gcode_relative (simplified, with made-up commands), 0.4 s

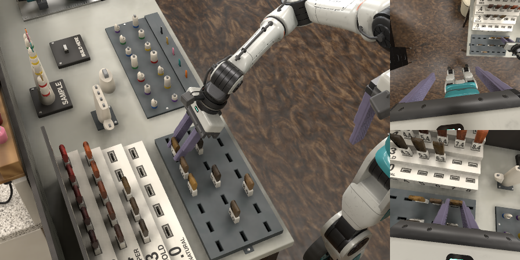R 468 -457 837, 49 -9 -87, -18 -98 0, 33. L 372 12 1297, 0 0 -100, 0 -100 0, 128. Camera 869 206 1991, -33 -48 -81, -83 56 1

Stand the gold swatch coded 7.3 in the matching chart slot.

T1 G91 G1 X68.5 Y-9.9 Z27.1 A0.0 B0.0 C0.0 S0.3
